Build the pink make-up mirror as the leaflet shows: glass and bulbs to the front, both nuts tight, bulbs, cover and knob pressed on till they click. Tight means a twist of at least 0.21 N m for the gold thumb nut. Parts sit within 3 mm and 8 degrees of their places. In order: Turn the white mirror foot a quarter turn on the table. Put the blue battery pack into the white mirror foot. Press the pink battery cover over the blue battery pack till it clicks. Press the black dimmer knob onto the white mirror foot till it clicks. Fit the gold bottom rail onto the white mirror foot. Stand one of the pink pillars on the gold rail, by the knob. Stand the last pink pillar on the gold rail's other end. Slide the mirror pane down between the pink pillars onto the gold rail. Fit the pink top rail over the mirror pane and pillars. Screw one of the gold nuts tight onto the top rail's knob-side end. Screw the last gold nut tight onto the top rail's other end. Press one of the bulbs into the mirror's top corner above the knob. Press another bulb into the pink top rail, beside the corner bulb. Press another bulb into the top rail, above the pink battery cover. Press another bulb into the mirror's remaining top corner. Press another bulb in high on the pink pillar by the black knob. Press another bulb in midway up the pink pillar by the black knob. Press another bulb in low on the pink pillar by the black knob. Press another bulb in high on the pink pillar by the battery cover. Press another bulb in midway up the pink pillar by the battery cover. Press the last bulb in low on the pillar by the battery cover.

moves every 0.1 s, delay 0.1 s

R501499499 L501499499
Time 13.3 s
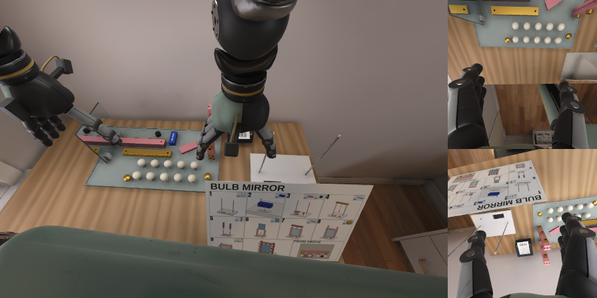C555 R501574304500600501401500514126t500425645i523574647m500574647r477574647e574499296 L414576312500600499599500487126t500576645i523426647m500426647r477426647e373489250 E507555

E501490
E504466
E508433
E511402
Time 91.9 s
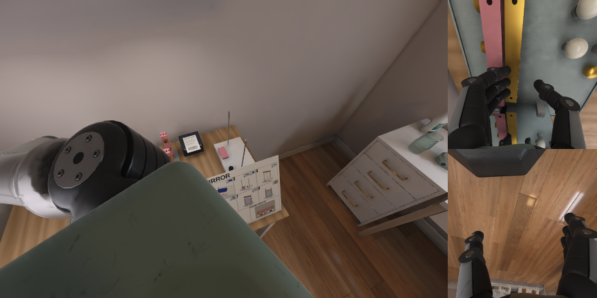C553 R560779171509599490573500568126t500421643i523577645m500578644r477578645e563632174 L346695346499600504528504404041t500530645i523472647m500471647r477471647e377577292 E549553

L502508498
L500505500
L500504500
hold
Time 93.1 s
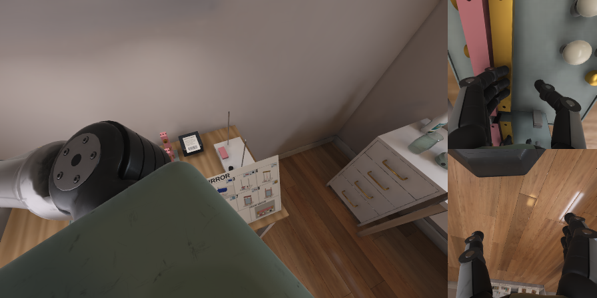C553 R560779171509599490573500568126t500421643i523577645m500578644r477578645e563632174 L347700343499600504528504404043t500531645i523468647m500470646r477471646e377580291 E549553

L504502486i500505500m500501500
L504502486i500506500
L503502488
L503499491i500501500
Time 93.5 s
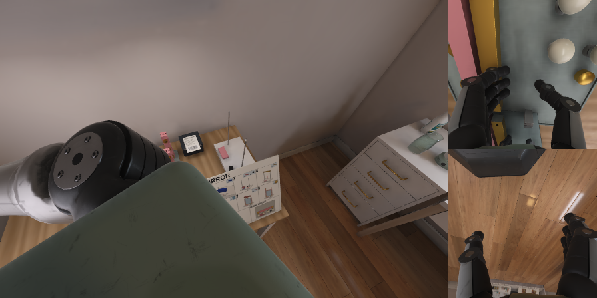C553 R560779171509599490573500568126t500421643i523577645m500578644r477578645e563632174 L349701338499600503528504404042t500531645i523471647m500471647r477471646e377580286 E549553

L503498492
L503499494i500499500
L502499495
hold
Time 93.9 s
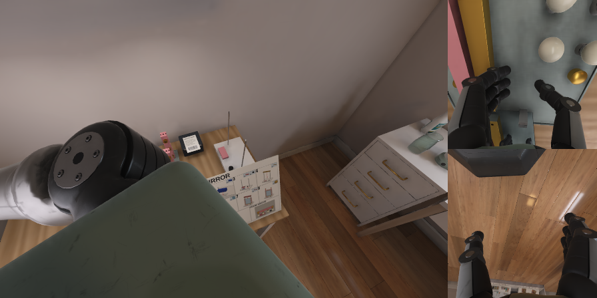C553 R560779171509599490573500568126t500421643i523577645m500578644r477578645e563632174 L350701334499600503528503404042t500531645i523471647m500471646r477471646e376579283 E549553

L501499499
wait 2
L501497499t500501500i500498500m500498500r500499500
L501494500t500505500i500495500m500495500r500495500
L500491501t500508500i500492500m500492500r500492500
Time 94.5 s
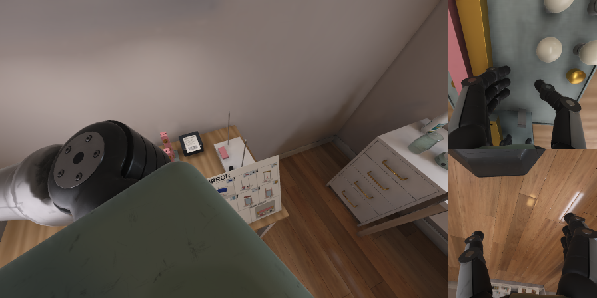C553 R560779171509599490573500568126t500421643i523577645m500578644r477578645e563632174 L350700334499600503528503404042t500531645i523471647m500471646r477471646e376579282 E549553

L500490502t500511500i500490500m500489500r500490500
L500493501t500512500i500489500m500488500r500489500
L501496501t500512499i500488499m500488500r500488500
L501498501t500512499i500488499m500489500r500488500
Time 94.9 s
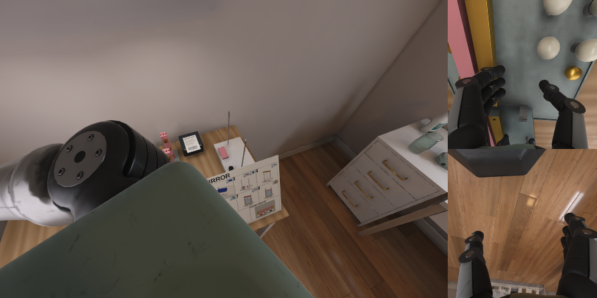C553 R560779171509599490573500568126t500421643i523577645m500578644r477578645e563632174 L350697335499600503528503404063t500541645i523461647m500460647r477461647e375576282 E549553

Lt500512500i500488500m500489500r500488500
L500499501t500513500i500488500m500489500r500489500
L500499501499500499500t500513500i500489500m500488500r500489500
Lt500512500i500490500m500490500r500490500
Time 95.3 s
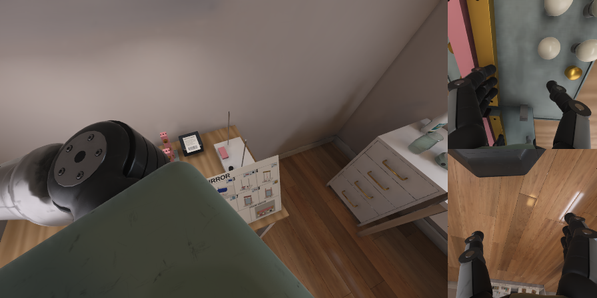C553 R560779171509599490573500568126t500421643i523577645m500578644r477578645e563632174 L350697335499600503528503404090t500554645i523446647m500446647r477446647e376576282 E549553

L501499500
L501499501
L500499501t500501500
hold
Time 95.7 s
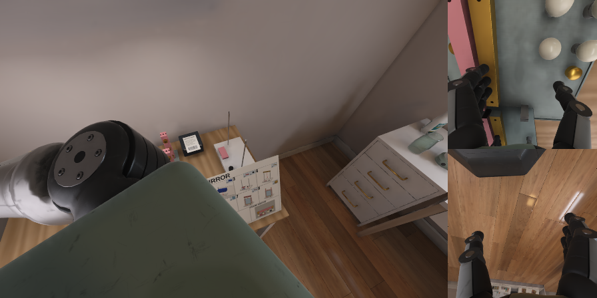C553 R560779171509599490573500568126t500421643i523577645m500578644r477578645e563632174 L350697336500600502528502404111t500565645i523436647m500437647r477436647e376577284 E549553

L500499501
hold
hold
L501499500
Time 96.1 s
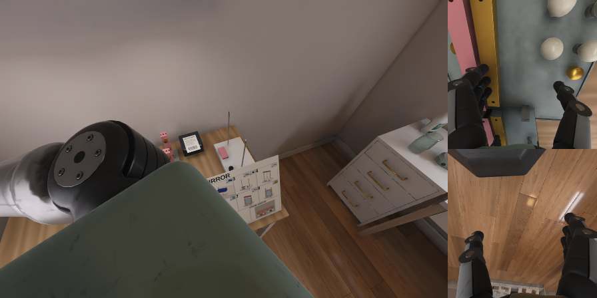C553 R560779171509599490573500568126t500421643i523577645m500578644r477578645e563632174 L349697336500600502528502404111t500565645i523436647m500437647r477436647e376577284 E549553

L500498501
hold
hold
hold
L501503500499500500500
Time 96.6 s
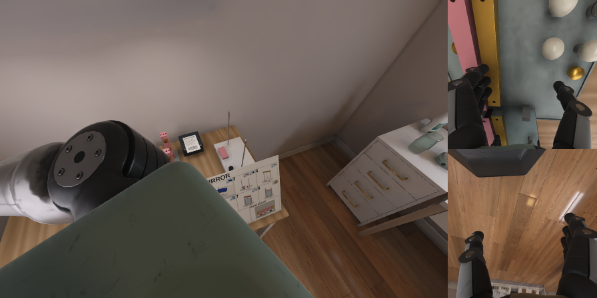C553 R560779171509599490573500568126t500421643i523577645m500578644r477578645e563632174 L349697337500600502528502404111t500566645i523436647m500437647r477436647e376577285 E549553

L501507500
L500507502
L500504503500500501500
L500501504
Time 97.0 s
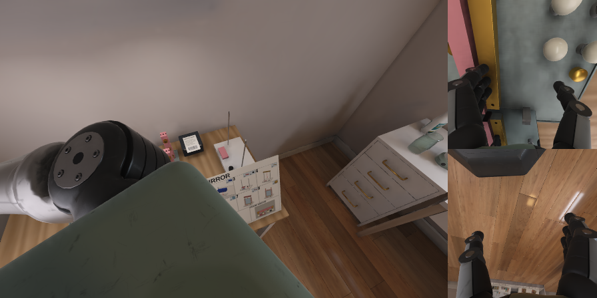C553 R560779171509599490573500568126t500421643i523577645m500578644r477578645e563632174 L349699337500600501528501404111t500566645i523436647m500437647r477436647e376579287 E549553

L499500504
L499499505
L499499506
L499499507
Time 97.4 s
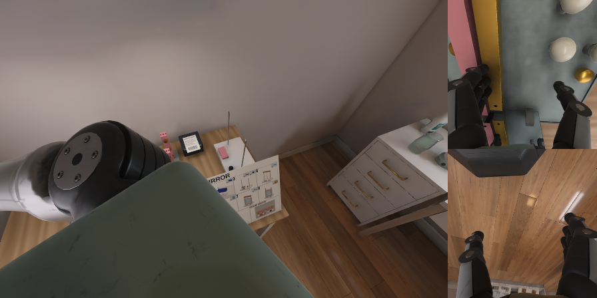C553 R560779171509599490573500568126t500421643i523577645m500578644r477578645e563632174 L348700340499600501528501404111t500566645i523436647m500437647r477436647e377580290 E549553

L499500506
L499501506
L499502506
L500503504
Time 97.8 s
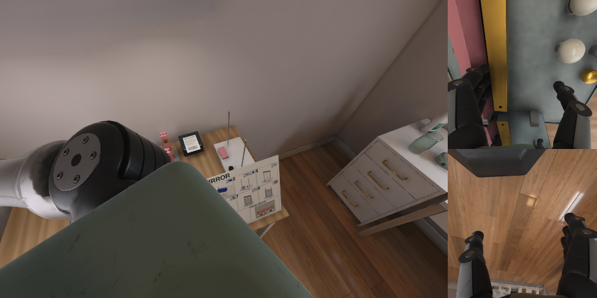C553 R560779171509599490573500568126t500421643i523577645m500578644r477578645e563632174 L348700342499600501528501404111t500566645i523437647m500437647r477436647e378580292 E549553

L500503501
L500503500i500498499
L501503500
hold
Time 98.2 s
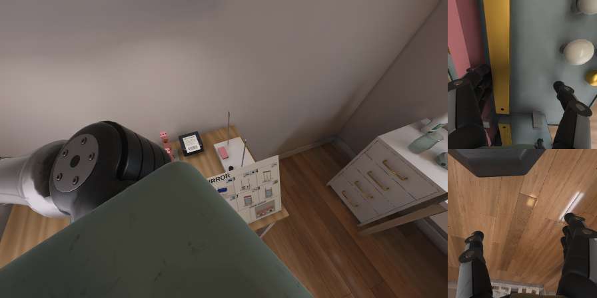C553 R560779171509599490573500568126t500421643i523577645m500578644r477578645e563632174 L347702343499600501528501404111t500565645i523437647m500437647r477436647e378582294 E549553

Li500497499
hold
hold
L501499497
L501499496
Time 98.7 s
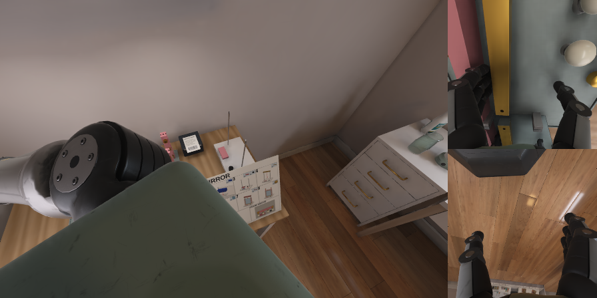C553 R560779171509599490573500568126t500421643i523577645m500578644r477578645e563632174 L347702343499600501528501404111t500566645i523436646m500437647r477436647e379582294 E549553

L502499495i500498500
L503499494
L503499492
L503499491i500501500
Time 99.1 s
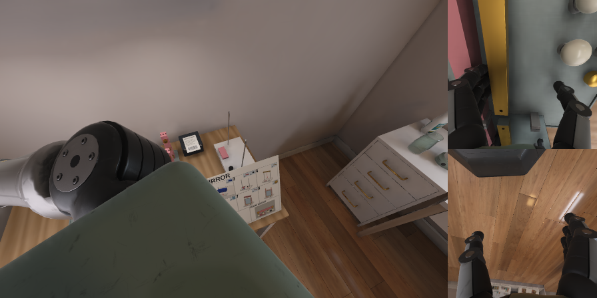C553 R560779171509599490573500568126t500421643i523577645m500578644r477578645e563632174 L348702341499600501528501404112t500565645i523434646m500436647r477436647e378582292 E549553

L503499490
L503499490i500502501
L503499492
L503499494i500502501
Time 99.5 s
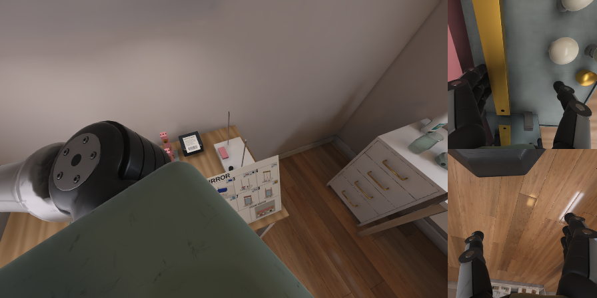C553 R560779171509599490573500568126t500421643i523577645m500578644r477578645e563632174 L349702337499600501528501404112t500565645i523434646m500436647r477436647e377581288 E549553

L502499495
L502499496i500503500
L501499498
hold
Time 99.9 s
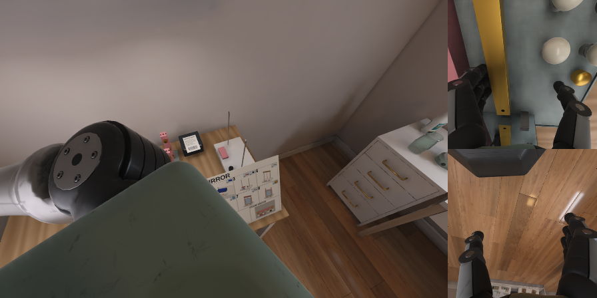C553 R560779171509599490573500568126t500421643i523577645m500578644r477578645e563632174 L350702335499600501528501404112t500566645i523435647m500436647r477436647e377581286 E549553

hold
Li500502500
L499499503t500497500i500501500m500504500r500503500
L498499506501499500500t500493500m500507500r500507500
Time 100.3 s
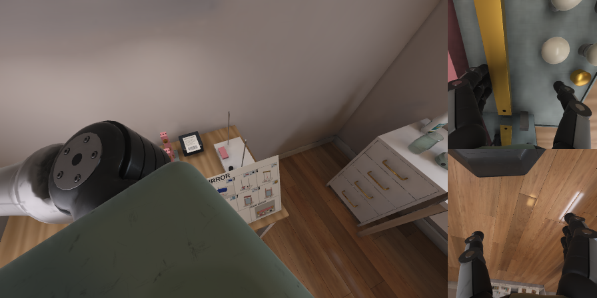C553 R560779171509599490573500568126t500421643i523577645m500578644r477578645e563632174 L349702336499600501528501404112t500566645i523437646m500436647r477436647e377581286 E549553

L499499506501498500500t500490500i500499500m500510500r500510500
L499499504t500490500m500510500r500511500
L499499503m500511500r500511500
L500499502t500494500m500511500r500511500
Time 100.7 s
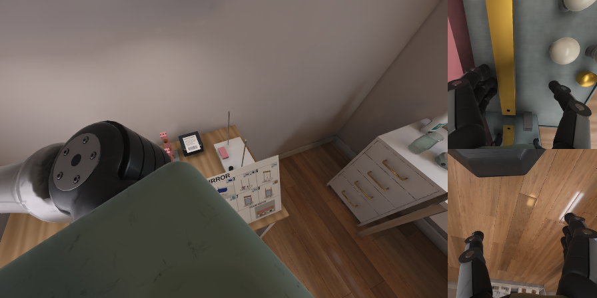C553 R560779171509599490573500568126t500421643i523577645m500578644r477578645e563632174 L348702338499600502529502404088t500555645i523437646m500449647r477449647e378581288 E549553

L500499502500499500500t500495500m500511500r500511500
L500499502t500494500m500499500r500511500
L500499503t500493500r500512500
L499499502501499501500t500493500r500499500
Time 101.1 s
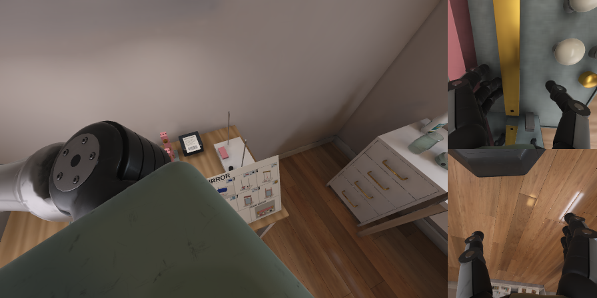C553 R560779171509599490573500568126t500421643i523577645m500578644r477578645e563632174 L348702339499600502530502405078t500550645i523437646m500455647r477460647e378582289 E549553

L499499502t500493500m500498500r500497500
L500499502t500493500
L500499503t500494500
L499500503500499500500t500495500r500499500
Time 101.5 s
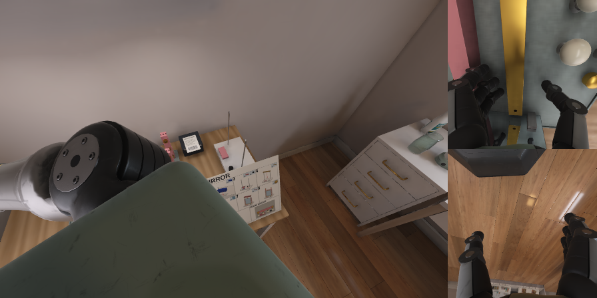C553 R560779171509599490573500568126t500421643i523577645m500578644r477578645e563632174 L347703341499600503531503405073t500542645i523437646m500452647r477459647e378582290 E549553

Lt500494500
L500499502t500492500
L500498503t500498500i500503501m500502500r500502500
L499499503501499500500t500489497i500510501m500509500r500509499
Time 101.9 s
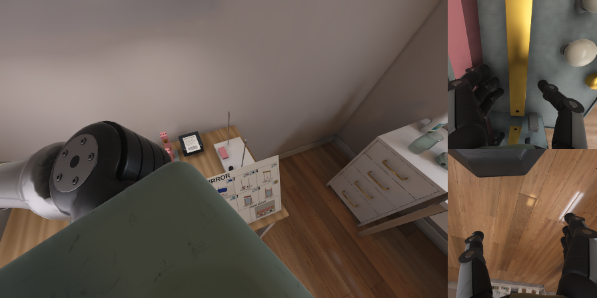C553 R560779171509599490573500568126t500421643i523577645m500578644r477578645e563632174 L347703342499600502532503405066t500536645i523437647m500452647r477459647e379583291 E549553

L499499503t500478493i500516501m500516499r500516498
L499499502t500470490i500520501m500520498r500519497
L499499503500499500500t500474490i500519499m500518497r500518496
L500499503t500481493i500517498m500515497r500516497
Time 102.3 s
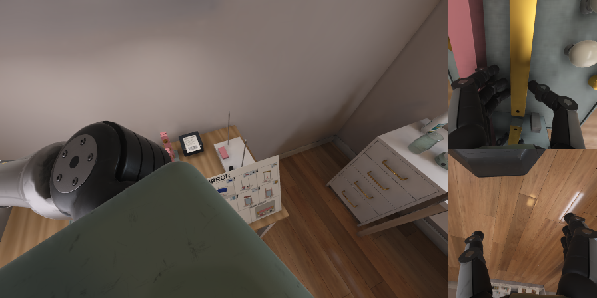C553 R560779171509599490573500568126t500421643i523577645m500578644r477578645e563632174 L346703343499600503533503406028t500515640i523456648m500469645r477473645e379583293 E549553

L500499502t500489498i500510498m500511499r500516498
L500499502t500494500i500502499m500508499r500513498
L500500502t500499502i500494501m500504500r500510499
Lt500503502i500490501m500499501r500505500
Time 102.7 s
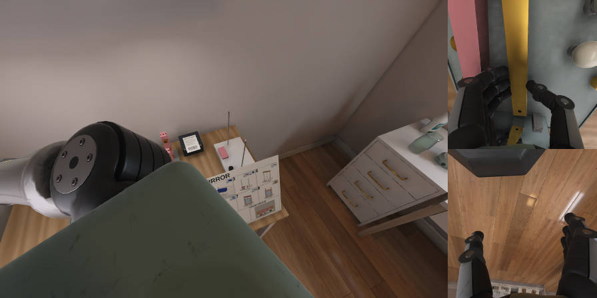C553 R560779171509599490573500568126t500421643i523577645m500578644r477578645e563632174 L346703344499600503534503406025t500516642i523467646m500472646r477475646e379583294 E549553

Lt500503502i500491501m500497501r500503500
Lt500503501i500494500
L501500500500499500500i500498500m500499500r500501500
Lt500499500i500502500m500501500
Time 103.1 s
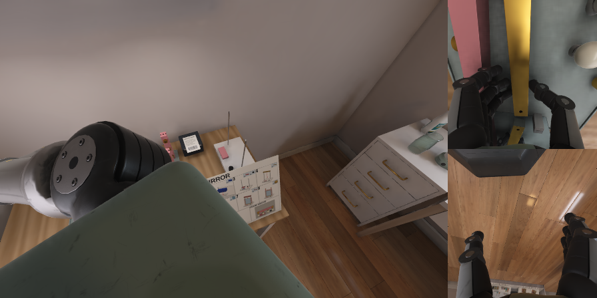C553 R560779171509599490573500568126t500421643i523577645m500578644r477578645e563632174 L346703345499600503534503406032t500520644i523457647m500470647r477476647e379584294 E549553

L500499499501498501500t500498499r500499500
L499499500501497501500t500499499m500501500r500499500
L499499500500496500500i500499500m500499500r500498500
L500499501500496500500t500501500m500498500
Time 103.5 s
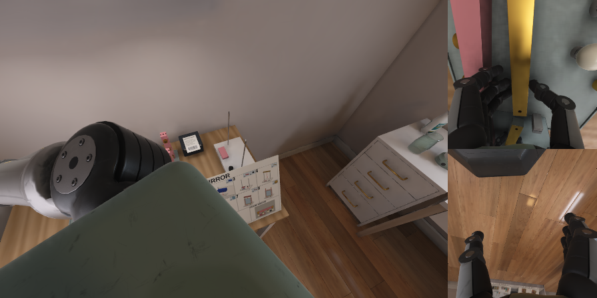C553 R560779171509599490573500568126t500421643i523577645m500578644r477578645e563632174 L345703345498600504538504408031t500520644i523459647m500471647r477475647e380584294 E549553

L500499501500496500500t500503500i500496500m500496500r500497500
L499499501500497500500t500504500i500495500m500498500r500497500
L500500501500498500500t500503500
L500500501t500501500i500495500m500501500
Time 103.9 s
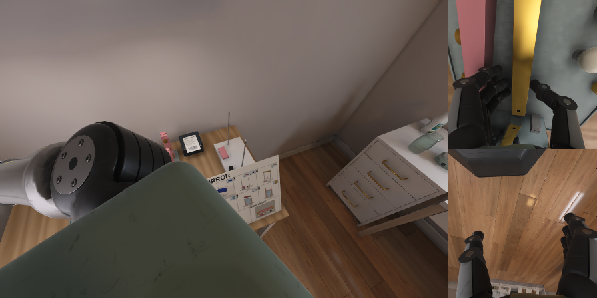C553 R560779171509599490573500568126t500421643i523577645m500578644r477578645e563632174 L345703345498600504542504409036t500523644i523458647m500469647r477472647e380584294 E549553

Lm500502500
Li500496500
hold
hold
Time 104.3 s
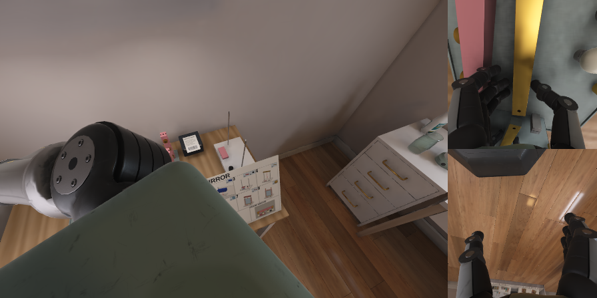C553 R560779171509599490573500568126t500421643i523577645m500578644r477578645e563632174 L345703346498600504542505409035t500523644i523455647m500470647r477471647e380585295 E549553

Lt500501501i500499499m500502500r500502500
Lt500497501i500504499m500505500r500506500
Li500508500m500508500r500509500
Lt500496500i500510500m500510500r500506500
Lt500501500i500512500m500505500r500506500
Li500512500m500501500r500500499
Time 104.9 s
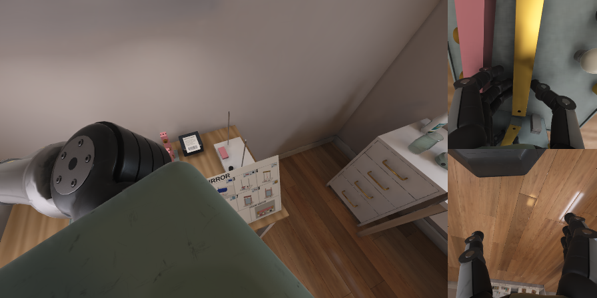C553 R560779171509599490573500568126t500421643i523577645m500578644r477578645e563632174 L345703346498600504542504409027t500522645i523462647m500477647r477477647e380585295 E549553

Li500512500m500500499
Li500512500
Lt500499500i500501500m500502500r500501500
L501499499t500488496i500502498m500507498r500507498
